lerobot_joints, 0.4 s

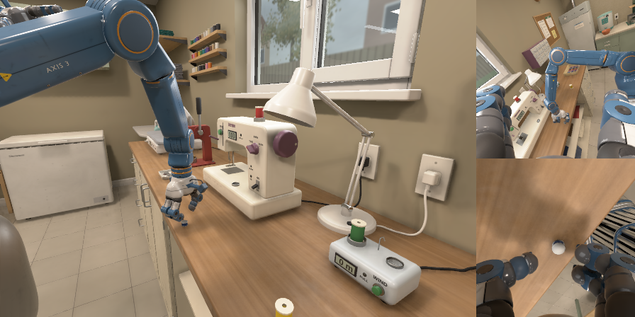R joints 21 48 1 98 142 -33 29, 476 -317 47, 0 0 -100, -95 31 0, 40, tips 0 -32 108, 15 31 110, -15 31 110. L joints 26 19 35 85 50 91 -30, 410 59 584, -27 -95 -16, -87 31 -38, 115, tips 0 72 116, 15 -71 117, -15 -71 117. Torso joints 301. Camera -104 -659 388, 93 27 -26, 28 -96 -1
{"right_j1.pos": 21.0, "right_j2.pos": 47.8, "right_j3.pos": 1.1, "right_j4.pos": 97.5, "right_j5.pos": 142.4, "right_j6.pos": -33.2, "right_j7.pos": 29.0, "right_grip.pos": 35, "right_thumb_x.pos": 0.0, "right_thumb_y.pos": -31.6, "right_thumb_z.pos": 107.8, "right_index_x.pos": 15.1, "right_index_y.pos": 30.5, "right_index_z.pos": 109.7, "right_middle_x.pos": -15.2, "right_middle_y.pos": 30.8, "right_middle_z.pos": 109.6, "left_j1.pos": 25.8, "left_j2.pos": 19.3, "left_j3.pos": 35.1, "left_j4.pos": 85.5, "left_j5.pos": 49.5, "left_j6.pos": 91.4, "left_j7.pos": -30.0, "left_grip.pos": 100, "left_thumb_x.pos": 0.0, "left_thumb_y.pos": 72.0, "left_thumb_z.pos": 115.6, "left_index_x.pos": 15.2, "left_index_y.pos": -70.7, "left_index_z.pos": 117.3, "left_middle_x.pos": -15.2, "left_middle_y.pos": -70.7, "left_middle_z.pos": 117.3, "t1.pos": 301.5}

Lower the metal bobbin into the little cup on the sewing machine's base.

{"right_j1.pos": 21.1, "right_j2.pos": 48.3, "right_j3.pos": 0.9, "right_j4.pos": 97.5, "right_j5.pos": 142.2, "right_j6.pos": -32.7, "right_j7.pos": 29.0, "right_grip.pos": 34, "right_thumb_x.pos": 0.0, "right_thumb_y.pos": -31.4, "right_thumb_z.pos": 107.6, "right_index_x.pos": 15.1, "right_index_y.pos": 30.4, "right_index_z.pos": 109.8, "right_middle_x.pos": -15.2, "right_middle_y.pos": 30.7, "right_middle_z.pos": 108.8, "left_j1.pos": 25.8, "left_j2.pos": 19.3, "left_j3.pos": 35.1, "left_j4.pos": 85.5, "left_j5.pos": 49.5, "left_j6.pos": 91.4, "left_j7.pos": -30.0, "left_grip.pos": 100, "left_thumb_x.pos": 0.0, "left_thumb_y.pos": 72.0, "left_thumb_z.pos": 115.6, "left_index_x.pos": 15.2, "left_index_y.pos": -70.7, "left_index_z.pos": 117.3, "left_middle_x.pos": -15.2, "left_middle_y.pos": -70.7, "left_middle_z.pos": 117.3, "t1.pos": 301.5}
